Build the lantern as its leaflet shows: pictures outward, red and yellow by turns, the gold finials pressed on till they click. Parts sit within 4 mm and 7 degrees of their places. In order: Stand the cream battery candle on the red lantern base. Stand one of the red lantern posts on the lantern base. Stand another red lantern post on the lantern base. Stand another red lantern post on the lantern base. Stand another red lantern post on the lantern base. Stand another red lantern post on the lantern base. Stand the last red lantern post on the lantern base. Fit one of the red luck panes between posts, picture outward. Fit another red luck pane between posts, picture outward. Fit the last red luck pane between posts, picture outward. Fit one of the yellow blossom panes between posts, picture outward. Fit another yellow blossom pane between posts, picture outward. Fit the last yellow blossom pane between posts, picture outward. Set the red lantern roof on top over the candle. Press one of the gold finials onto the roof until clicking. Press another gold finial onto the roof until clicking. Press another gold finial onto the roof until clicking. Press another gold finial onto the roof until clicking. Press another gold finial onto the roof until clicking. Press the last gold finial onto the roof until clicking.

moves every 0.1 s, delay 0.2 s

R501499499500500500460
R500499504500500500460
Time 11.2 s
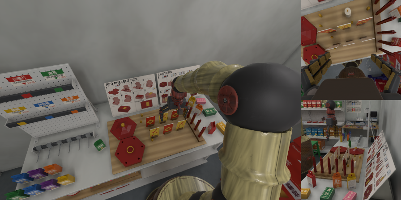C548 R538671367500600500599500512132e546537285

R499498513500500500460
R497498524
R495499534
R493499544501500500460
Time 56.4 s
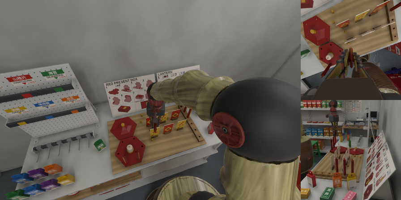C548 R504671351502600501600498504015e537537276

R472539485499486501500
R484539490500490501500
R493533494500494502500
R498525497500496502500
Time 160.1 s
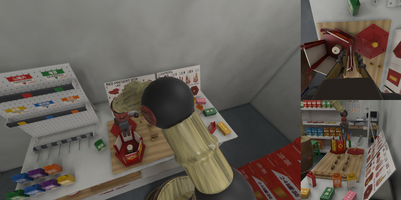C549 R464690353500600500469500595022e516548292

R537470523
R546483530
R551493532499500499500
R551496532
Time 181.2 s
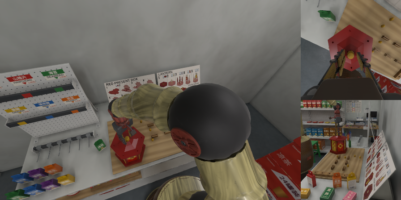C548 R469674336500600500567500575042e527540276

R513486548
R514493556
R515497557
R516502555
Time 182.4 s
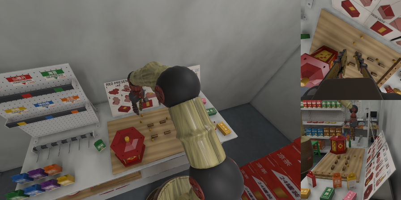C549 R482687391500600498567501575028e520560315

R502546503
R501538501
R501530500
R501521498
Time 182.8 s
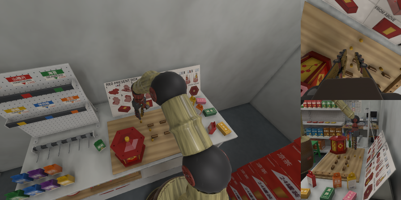C549 R483709395500600499567501575028e517571324

R501513498
R500504499
hold
R501498499
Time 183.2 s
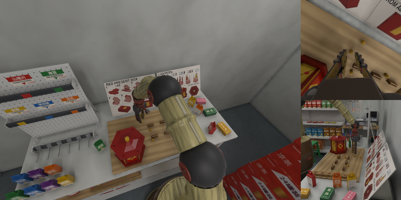C549 R484718395500600500567500575028e516575326

hold
R501500499
R501505500
R500512500
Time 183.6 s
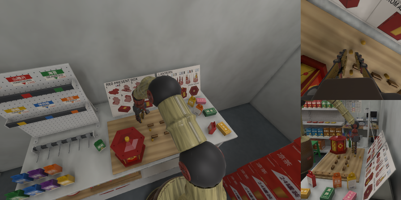C549 R483718395500600500567500575028e516575326

R500515499
R501514499
R501509499
R502505498
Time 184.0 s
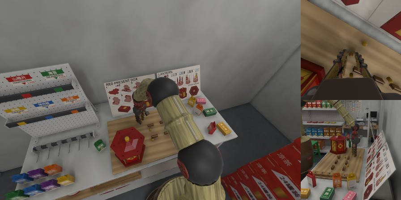C549 R483725395500600500567500575028e514579329

R501501499
R501499499
hold
R501498499500500500480
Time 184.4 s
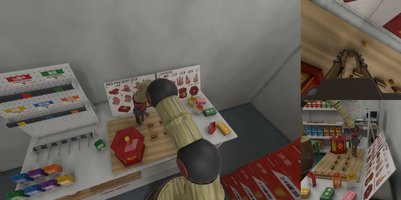C549 R483726395500600500567500575028e514580329

hold
hold
hold
hold
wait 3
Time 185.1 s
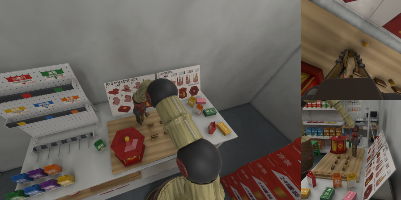C549 R483726395500600500567500575016e514580329

hold
hold
hold
hold
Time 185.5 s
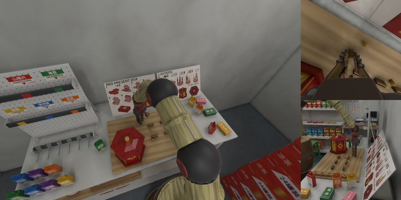C549 R483726395500600500567500575015e514580329

R501487499
R501474499
R500459497
R500450495500500500500
R499441492
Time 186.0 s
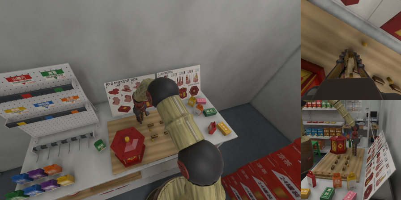C549 R483720394500600500567500575015e516574325

R498438488
R496439481
R495441475
R493447466
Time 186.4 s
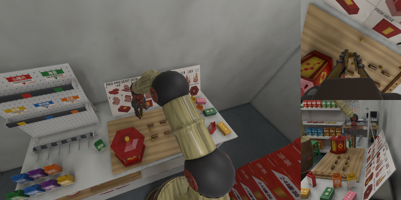C549 R482695391500600501566499575015e520559313

R491453458
R489464450
R487473444
R487485440
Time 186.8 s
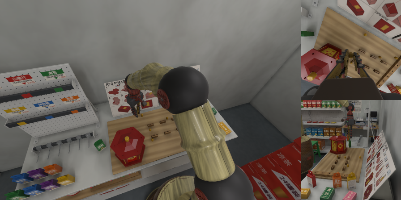C549 R479674376500600501567499575015e524546295

R486493439
R486498438
R486499438
R487501438
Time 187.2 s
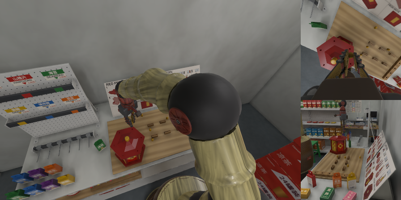C548 R472669351500600501567499575015e527540280

R488505440
R489512448
R491518459
R494522474
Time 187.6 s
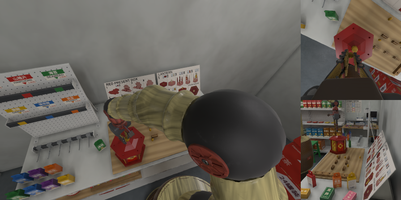C548 R467670325501600501567499575015e529538269

R498522486
R500516494
R501509497
hold
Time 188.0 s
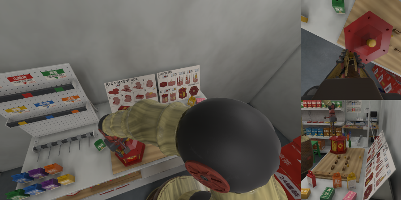C548 R464680316501600500567500575015e526540270

hold
hold
hold
hold
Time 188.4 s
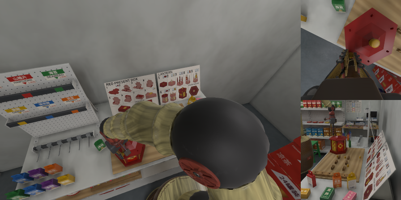C548 R464681315500600500567500575015e525540270

hold
R501500499
R501502500
R501504500
R501504499
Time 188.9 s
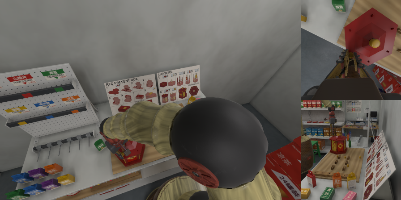C548 R464683316500600500567500575015e525540271

R502504499
R502504499
R502504499
R501504499
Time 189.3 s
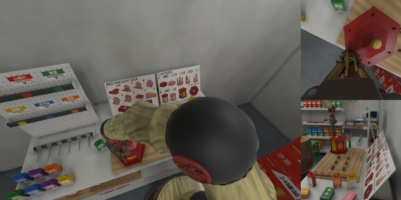C548 R464685316500600500567500575015e524541272

R501505499
R501507499
R502508499
hold
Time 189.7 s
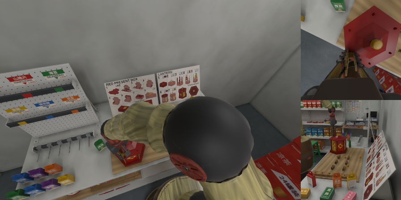C548 R464686316500600500567500575015e522541273

R502507498
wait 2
R502504498
R502499498500500500510
R502498498
hold
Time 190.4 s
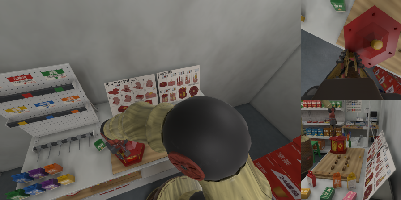C548 R464685316500600500567500575015e522541272

hold
R502497499
hold
hold
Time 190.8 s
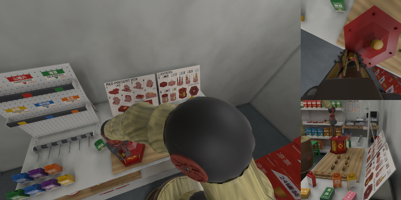C548 R464685315500600500567500575025e523541272

hold
R501490499
R501479500500500500503
R502467505
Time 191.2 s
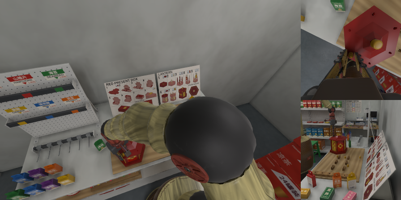C548 R464684315500600500567500575025e524541271

R505463514
R509471532
R511483550
R513493560
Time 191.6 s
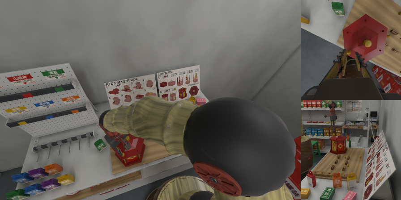C548 R466671323500600500566500575028e529537270

R514497561
R515499560
R515498559
R515498559
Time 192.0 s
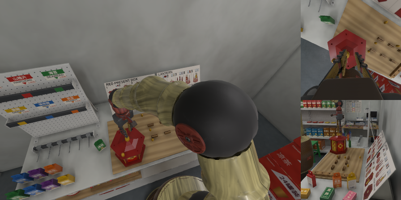C548 R471669348500600499567501575028e526541281

R515499560
R515502560
R515505560
R515513558
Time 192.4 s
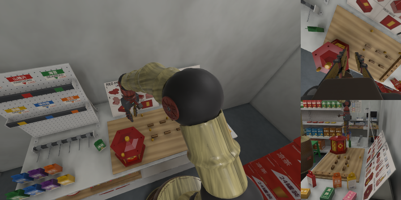C548 R476669374500600499567501575028e523547297

R514521555
R512532549
R511541542
R509549532
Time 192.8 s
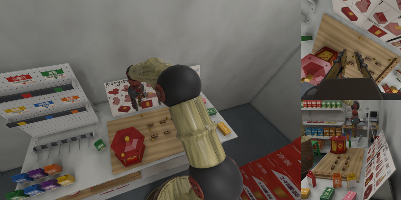C549 R481678398500600499567501575028e521558315

R507553524
R505553515
R504550509
R503542504
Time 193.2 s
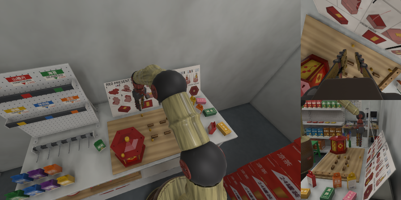C549 R484703409500600499567501575028e518573328

R502533502
R501523500
R501515499
R501506499
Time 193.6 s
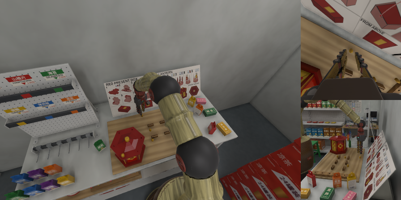C549 R485716410500600499567500575028e517582333

hold
hold
hold
R501505499
R501512500
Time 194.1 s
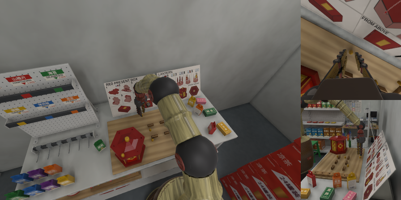C549 R485718410500600500567500575028e516583334

R501516500
R501514500
R501510498
R501504499
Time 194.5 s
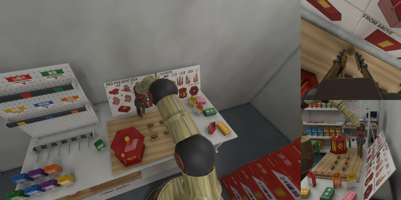C549 R485724411500600500567500575028e516587336

hold
hold
R501498499500500501480
hold
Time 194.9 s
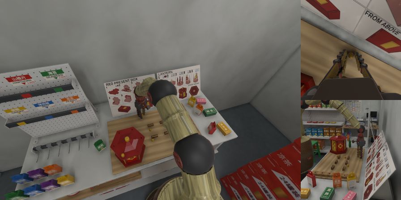C549 R485726411500600500567500575028e515588336

hold
hold
hold
hold
